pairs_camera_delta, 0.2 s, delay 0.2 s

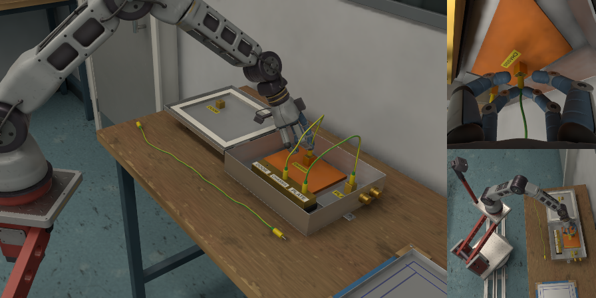R 220 -8 1308, 49 80 36, 24 -52 82, 30, tips 18 -23 130, 18 23 131, -18 8 144, -18 -10 144. Base. Camera 758, 2 -84 -54

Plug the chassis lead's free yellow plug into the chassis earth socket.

position x=+1 y=+18 z=+9 rotation rx=+0.1 ry=-0.6 rz=+1.0 grip=+1 thumb thumb_x=+0 thumb_y=+0 thumb_z=+0 index index_x=+0 index_y=-1 index_z=+1 middle middle_x=+0 middle_y=-18 middle_z=-8 ring ring_x=+0 ring_y=+18 ring_z=-7 | base forward=+0 left=+0 turn_left=+0.0
